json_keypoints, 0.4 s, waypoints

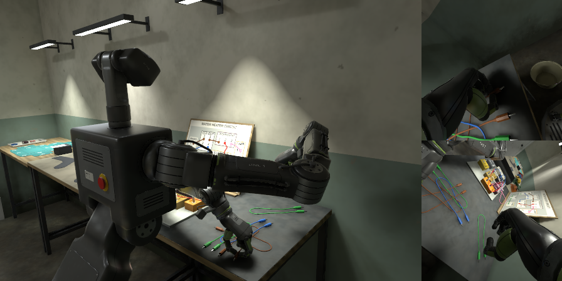R 536 -257 189, 26 4 -97, -18 98 0, 12, tips 17 28 107, 17 66 108, 6 44 74, -10 40 66, -21 39 59. L 262 -237 4, -1 0 -100, -25 97 0, 0, tips 18 -34 106, 19 -55 108, 7 -44 64, -10 -41 58, -21 -41 52. Base. Camera -388 -733 564, 72 66 -21, 67 -74 -4
{"right": {"points": [504.9, -262.3, 304.8, 538.5, -272.7, 188.9, 532.8, -241.4, 188.9], "thumb": [17.5, 28.0, 106.6], "index": [17.4, 65.9, 107.5], "middle": [6.1, 43.8, 74.4], "ring": [-9.6, 39.8, 66.2], "little": [-21.2, 39.0, 59.3]}, "left": {"points": [263.0, -236.8, 123.8, 259.9, -227.2, 3.8, 264.8, -246.7, 3.8], "thumb": [18.1, -34.3, 105.9], "index": [18.7, -54.8, 108.2], "middle": [6.8, -44.1, 64.0], "ring": [-9.5, -40.6, 57.8], "little": [-21.4, -40.5, 52.4]}, "base": [0.0, 0.0, 0.000]}

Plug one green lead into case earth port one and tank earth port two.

{"right": {"points": [504.8, -262.0, 305.1, 538.4, -272.6, 189.3, 532.7, -240.9, 189.2], "thumb": [17.7, 27.6, 106.7], "index": [17.2, 65.6, 107.4], "middle": [6.0, 43.8, 74.3], "ring": [-9.7, 39.7, 66.3], "little": [-20.5, 38.9, 59.5]}, "left": {"points": [283.9, -228.0, 180.8, 286.8, -216.5, 61.0, 291.3, -236.0, 60.9], "thumb": [18.1, -45.3, 99.9], "index": [21.7, -40.8, 99.2], "middle": [6.8, -45.1, 62.8], "ring": [-10.5, -41.5, 57.1], "little": [-21.4, -41.7, 51.2]}, "base": [0.1, 0.0, 0.000]}
